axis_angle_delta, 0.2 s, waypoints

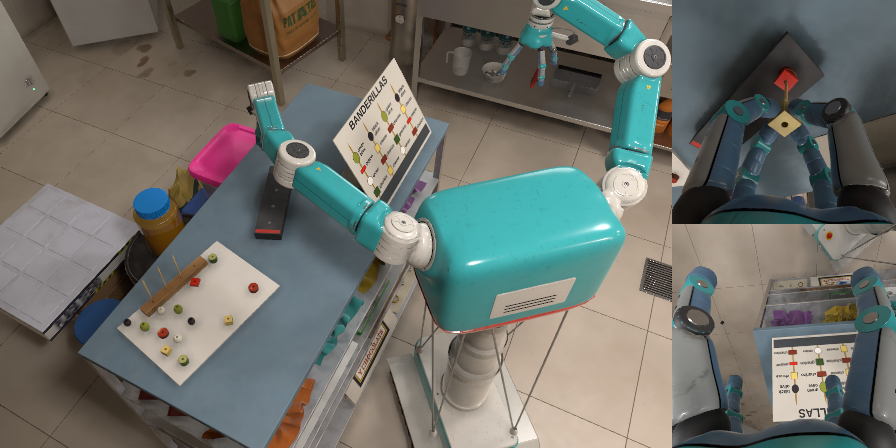R 439 -204 399, 0 0 -100, 0 100 0, 126, tips 0 -73 123, 72 0 123, 0 72 123, -72 0 123. L 580 504 143, 1 -1 -100, 95 -31 1, 15, tips 0 14 123, 14 0 123, 0 -14 122, -15 0 122. Base. Camera -676 528 1313, 62 -10 -78, -22 -97 -5

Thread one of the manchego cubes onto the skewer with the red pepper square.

right position: 0.0 0.0 0.0
left position: 0.0 -0.1 -2.3; rotation: -0.33 -0.94 -0.08 0.1; gripper: 0.0; thumb: 0.0 -1.0 -0.5; index: -1.5 0.0 -0.9; middle: 0.0 1.6 -0.9; ring: 1.5 0.1 -0.8
base: 0.0 0.0 0.0
